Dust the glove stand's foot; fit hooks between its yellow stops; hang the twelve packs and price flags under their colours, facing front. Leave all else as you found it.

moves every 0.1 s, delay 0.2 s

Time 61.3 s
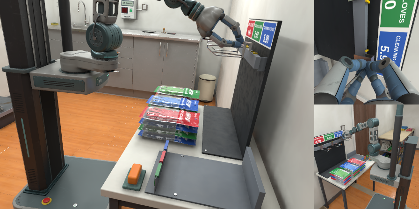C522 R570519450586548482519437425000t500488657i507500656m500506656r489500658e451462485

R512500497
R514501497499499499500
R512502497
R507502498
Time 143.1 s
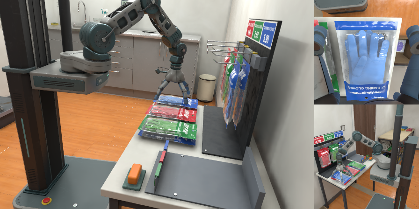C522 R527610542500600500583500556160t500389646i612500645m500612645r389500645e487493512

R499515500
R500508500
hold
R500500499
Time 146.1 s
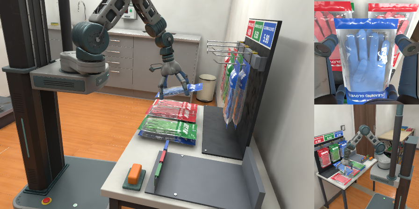C522 R529591520537593493577474558160t500410657i590500656m500590657r410500656e466476499

R500483451496501482500i490499503r511499503
R499484451495500482500i490499503r511499503
R499485451495500481500i490499503r511499503
R500485451496500481500i490499503r511499503
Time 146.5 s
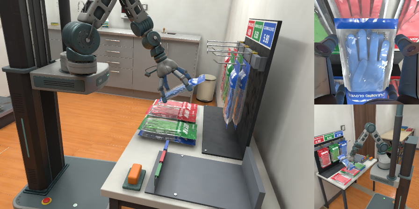C522 R530583499560579489568457559160t500410657i590500656m500590657r410500656e456472490

R500485451496500481500i490499503r511499503e488507487
R500485450496501481500t500506502i490499503r511499503e490511487
R499485451495501481500i491499503r511499503e496514489
R501486455496500483500i491499503r511499503
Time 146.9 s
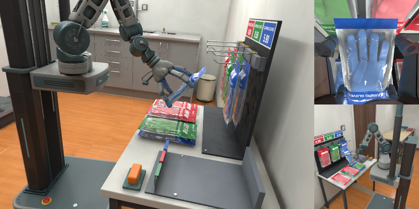C522 R531576478579559485554443561160t500410657i590500656m500590657r410500656e451474484

R501488460496500485500i490499503r511499503
R500490467497500487500i490499503r511499503
R500492476498500490500i490499503r511499503
R500495486499500494500i490499503m499490503r511499503
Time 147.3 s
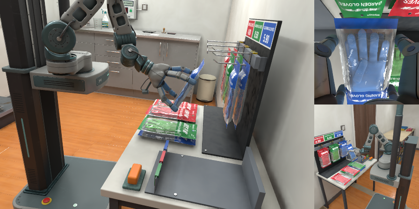C522 R532571461590539483541435564160t500410657i590500656m500590657r410500656e453480479

Ri490499503r511499503
Ri491499503r511499503
Ri491499503r511499503
Ri491499503r511499503
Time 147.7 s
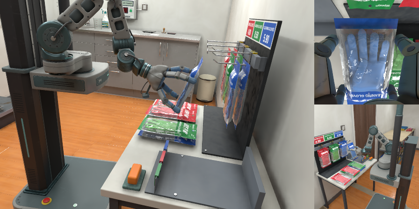C522 R532569457592534483537433565160t500410657i590500656m500590657r410500656e453482477

Ri490499503r511499503
R501499500i490499503r511498503
R507493498500501501500t500506502i491498503r511498503
R514489496i491498503r511498503e498488492
R517490496500501501500i491498503r511498503e499489490
R516494496i490498503r511498503e503495493
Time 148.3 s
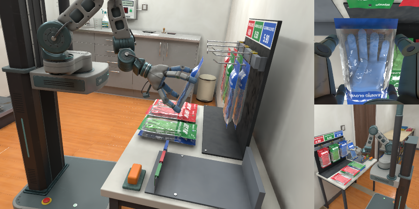C522 R534568457592535482538434565160t500410657i590500657m500590657r410500656e453479476

R515498497i490498503r511498503e507498494
R515499497i491498503r511498503e508500496
R513501497i491498503m499491503r511498503e508501495
R511504497i491498502r511498503e508504497
